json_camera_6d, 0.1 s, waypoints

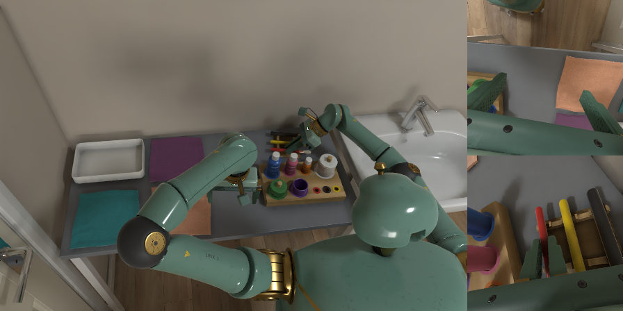R 202 -25 1258, -69 53 49, 4 -65 76, 11. L -3 118 944, -6 61 79, -100 -3 -5, 110. Base. Camera 996, 6 -61 -79
{"right": {"position": [0.202, -0.025, 1.258], "rotation": [-0.724, -0.540, -0.430, 0.039, -0.654, 0.755], "gripper": 0.011}, "left": {"position": [-0.003, 0.118, 0.944], "rotation": [0.008, 0.789, -0.615, -0.998, -0.030, -0.051], "gripper": 0.110}, "base": [0.000, 0.000, 0.000]}

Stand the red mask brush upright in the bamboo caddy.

{"right": {"position": [0.203, -0.044, 1.233], "rotation": [-0.728, -0.527, -0.437, 0.026, -0.659, 0.751], "gripper": 0.008}, "left": {"position": [-0.004, 0.118, 0.944], "rotation": [0.008, 0.789, -0.614, -0.998, -0.030, -0.051], "gripper": 0.110}, "base": [0.000, 0.000, 0.000]}
